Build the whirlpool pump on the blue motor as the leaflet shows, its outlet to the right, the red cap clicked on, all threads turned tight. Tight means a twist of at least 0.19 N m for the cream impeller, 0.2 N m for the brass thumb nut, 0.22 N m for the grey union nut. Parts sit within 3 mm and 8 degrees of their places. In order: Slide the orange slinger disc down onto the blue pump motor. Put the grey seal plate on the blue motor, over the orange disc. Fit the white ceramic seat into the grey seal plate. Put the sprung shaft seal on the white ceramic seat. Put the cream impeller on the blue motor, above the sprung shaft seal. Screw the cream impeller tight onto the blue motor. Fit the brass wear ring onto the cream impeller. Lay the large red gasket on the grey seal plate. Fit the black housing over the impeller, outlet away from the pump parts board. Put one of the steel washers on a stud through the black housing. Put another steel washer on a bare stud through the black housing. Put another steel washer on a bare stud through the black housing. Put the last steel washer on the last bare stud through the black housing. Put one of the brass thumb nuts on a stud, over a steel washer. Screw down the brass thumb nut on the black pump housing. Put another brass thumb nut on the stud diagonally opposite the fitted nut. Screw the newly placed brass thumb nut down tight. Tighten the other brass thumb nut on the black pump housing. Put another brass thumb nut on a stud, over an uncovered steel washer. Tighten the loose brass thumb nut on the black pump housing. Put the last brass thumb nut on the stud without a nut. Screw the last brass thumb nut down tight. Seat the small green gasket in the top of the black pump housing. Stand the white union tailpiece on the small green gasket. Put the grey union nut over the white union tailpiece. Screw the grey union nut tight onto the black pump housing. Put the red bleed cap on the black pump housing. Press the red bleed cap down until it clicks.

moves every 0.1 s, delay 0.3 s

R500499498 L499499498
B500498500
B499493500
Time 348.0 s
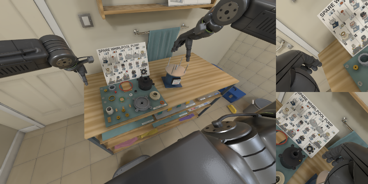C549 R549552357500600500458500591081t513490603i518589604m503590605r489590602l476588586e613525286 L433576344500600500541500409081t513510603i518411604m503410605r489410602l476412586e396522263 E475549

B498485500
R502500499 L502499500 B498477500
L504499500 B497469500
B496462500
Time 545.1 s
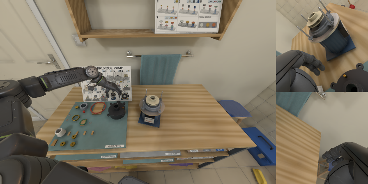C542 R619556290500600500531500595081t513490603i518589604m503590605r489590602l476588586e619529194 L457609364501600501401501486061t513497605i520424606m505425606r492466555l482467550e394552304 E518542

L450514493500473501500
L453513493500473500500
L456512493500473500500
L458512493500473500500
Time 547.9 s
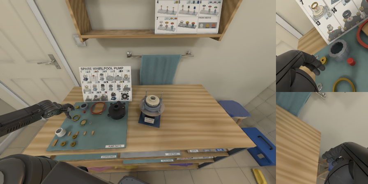C542 R619557290500600500531500595081t513490603i518589604m503590605r489590602l476588586e620530195 L383634348499600500530500405061t513497605i520424606m505425606r492466555l482467550e375559259 E518542

hold
L501499499
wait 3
L503509500500500499500
L505519500
L506527500
L505530500e502498519
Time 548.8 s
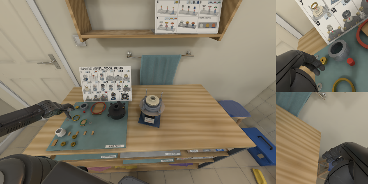C542 R619557290500600500531500595081t513490603i518589604m503590605r489590602l476588586e620530195 L384634348499600500530500405061t513497605i520424606m505425606r492466555l482467550e375559259 E518542

L503527499e502495519
L502522499
hold
L501507499
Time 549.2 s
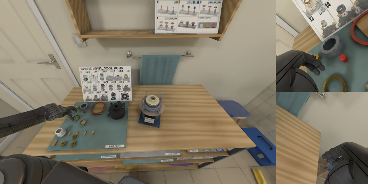C542 R619557290500600500531500595081t513490603i518589604m503590605r489590602l476588586e620530195 L385642349500600500530500405061t513497605i520424606m505425606r492466555l482467550e375560263 E518542

hold
Lm500499500
hold
Lm501499500
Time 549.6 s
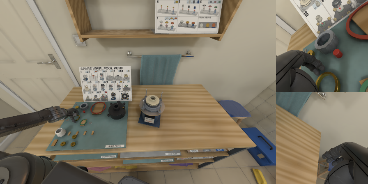C542 R619556290500600500531500595081t513490603i518589604m503590605r489590602l476588586e620530195 L386647348500600500530500404060t513497605i520424606m505425606r492466555l482467550e376558267 E518542

Lt500498500i500501500m501502500
Lt500496500i500504500m500505500
Lm500505500
Lt500496500i500504500m500505500
Lt500496500i500504500m500505500
Li500504500m500505500
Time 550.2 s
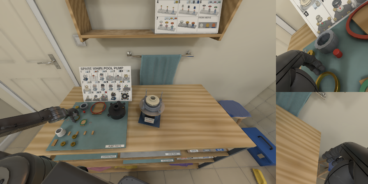C542 R619556290500600500531500595081t513490603i518589604m503590605r489590602l476588586e620530195 L386647348500600500530500405057t513495605i520426606m505426605r492466555l482467550e376558268 E518542

Lt500496500i500504500m500505500
Lt500496500i500504500m500505500
Li500505500m500502500
Lt500501500m500499500
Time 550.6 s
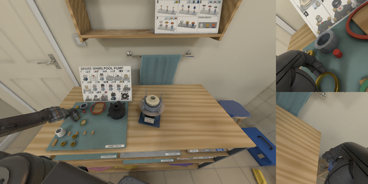C542 R619556290500600500531500595081t513490603i518589604m503590605r489590602l476588586e620530195 L386647348500600500530500405048t513491605i520431606m505431605r492466555l482467550e376558268 E518542

Lt500497500i500501500m500502500
Lt500491499i499503499m500504499r500500498l500500498
Lt500489499m500505499
Li499504499m500506499r500500497
Li500505500l500500498
